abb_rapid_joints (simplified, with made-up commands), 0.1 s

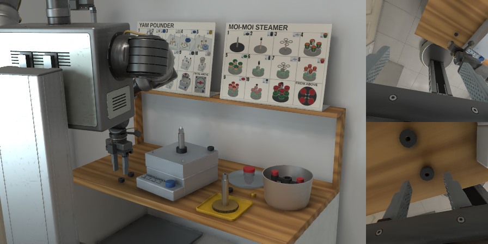R joints 77 -17 -121 69 -61 -3 19, 435 79 55, 0 0 -100, -33 -94 0, 50. L joints 142 17 -139 72 -84 55 126, 559 297 590, 0 0 -100, 0 -100 0, 110. Torso joints 928. Camera -965 -808 703, 88 39 -27, 39 -92 -3
T_ROB_R: MoveAbsJ [76.7,-17.2,-120.9,69.3,-60.5,-2.9,18.6], v10, fine, tool0;
T_ROB_R: g_MoveTo 50.3;
T_ROB_L: MoveAbsJ [142.5,16.8,-138.7,72.0,-84.3,54.8,125.5], v10, fine, tool0;
T_ROB_L: g_MoveTo 110.0;
Set_torso [927.8];

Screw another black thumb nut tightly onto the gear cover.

T_ROB_R: MoveAbsJ [75.7,-17.2,-120.8,68.0,-60.5,-3.3,17.6], v60, fine, tool0;
T_ROB_L: MoveAbsJ [142.5,16.5,-139.0,71.7,-84.4,55.1,125.2], v20, fine, tool0;
Set_torso [926.7];
